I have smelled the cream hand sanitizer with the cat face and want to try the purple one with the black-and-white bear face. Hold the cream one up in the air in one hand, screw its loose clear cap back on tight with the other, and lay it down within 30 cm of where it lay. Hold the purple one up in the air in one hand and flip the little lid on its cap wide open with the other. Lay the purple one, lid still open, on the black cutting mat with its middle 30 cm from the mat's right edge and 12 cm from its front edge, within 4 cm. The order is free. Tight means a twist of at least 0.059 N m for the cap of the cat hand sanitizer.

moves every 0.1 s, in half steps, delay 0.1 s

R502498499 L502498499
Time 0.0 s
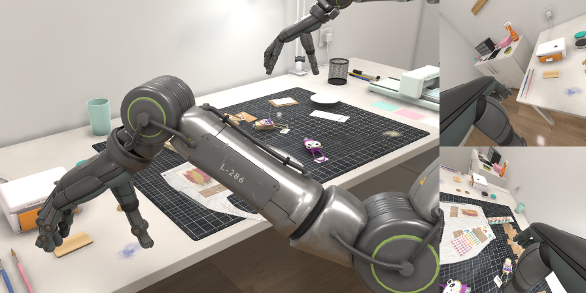C526 R549595571500600500401500515114t518487647i525624648m505625649r485625645l467623622e659538588 L452604385500600500599500485114t518513647i525376648m505376649r485375645l467377622e551585353

E510495
E535483
E568467
E599453
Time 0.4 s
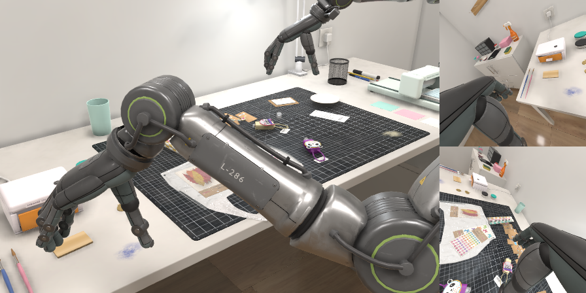C526 R550596571500600500401500515114t518487647i525624648m505625649r485625645l467623622e659538588 L453604385500600500599500485114t518513647i525376648m505376649r485375645l467377622e551585353

R501496496 E615445
E612447
E590457
E556473
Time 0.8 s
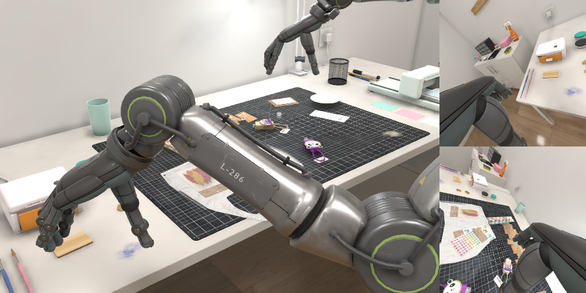C526 R549595571500600500401500515114t518487647i525624648m505625649r485625645l467623622e659538588 L453604385500600500599500485114t518513647i525376648m505376649r485375645l467377622e551585353

hold
hold
hold
hold
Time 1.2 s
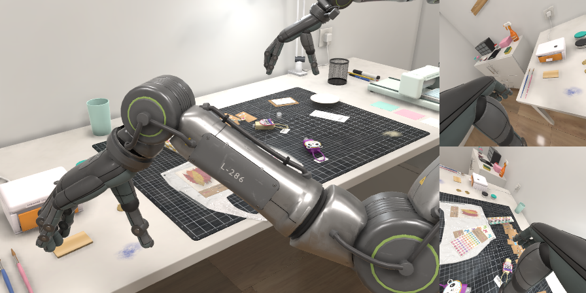C526 R549595571500600500401500515114t518487647i525624648m505625649r485625645l467623622e659538588 L453604385500600500599500485114t518513647i525376648m505376649r485375645l467377622e551585353

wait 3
Rr500497500
Ri502500500m501500500r500471500l501488505
Ri503500500m502500500r501436480l505453505
Rm502500500r503431450l508427480
Rm502500500r503455436l507439449
